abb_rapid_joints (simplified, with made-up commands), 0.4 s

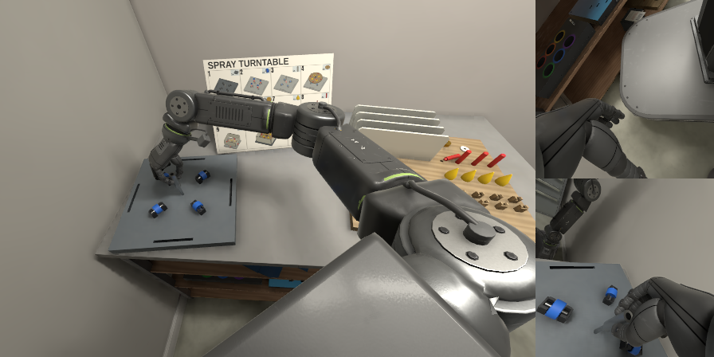R joints 74 24 -76 73 103 -67 -53, 553 -15 926, 0 1 -100, -8 100 1, 9, tips 13 28 104, 20 50 105, 6 49 105, -9 35 49, -18 34 45. L joints 13 35 -105 62 -12 -19 64, 110 258 432, -30 35 -89, -57 68 46, 81, tips 13 10 103, 18 -89 104, 3 -90 105, -11 -90 102, -24 -88 86. Torso joints 712. Base. Head -32 52. Camera 117 -40 1375, 52 -33 -79, -53 -85 0
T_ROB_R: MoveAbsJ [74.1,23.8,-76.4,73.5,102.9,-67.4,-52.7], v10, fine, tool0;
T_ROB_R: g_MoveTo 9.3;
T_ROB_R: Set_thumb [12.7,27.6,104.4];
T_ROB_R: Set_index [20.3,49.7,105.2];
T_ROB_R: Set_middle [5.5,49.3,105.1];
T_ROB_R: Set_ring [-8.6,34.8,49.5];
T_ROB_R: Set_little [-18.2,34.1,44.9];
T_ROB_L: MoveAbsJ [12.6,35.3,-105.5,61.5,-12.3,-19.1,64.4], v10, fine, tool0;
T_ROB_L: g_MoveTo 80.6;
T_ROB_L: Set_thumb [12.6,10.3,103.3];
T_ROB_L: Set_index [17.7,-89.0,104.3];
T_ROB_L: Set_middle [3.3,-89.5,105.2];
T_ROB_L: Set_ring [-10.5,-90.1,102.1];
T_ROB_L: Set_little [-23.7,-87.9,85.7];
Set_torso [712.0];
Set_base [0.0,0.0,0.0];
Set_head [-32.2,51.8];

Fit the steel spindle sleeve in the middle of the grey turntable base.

T_ROB_R: MoveAbsJ [70.5,22.4,-77.1,70.6,101.1,-65.2,-55.5], v100, fine, tool0;
T_ROB_R: g_MoveTo 0.0;
T_ROB_R: Set_thumb [13.0,31.8,103.2];
T_ROB_R: Set_index [19.2,47.8,105.1];
T_ROB_R: Set_middle [5.3,47.0,104.0];
T_ROB_R: Set_ring [-8.7,35.2,49.3];
T_ROB_R: Set_little [-17.2,34.0,44.6];
Set_base [0.0,-0.1,0.0];
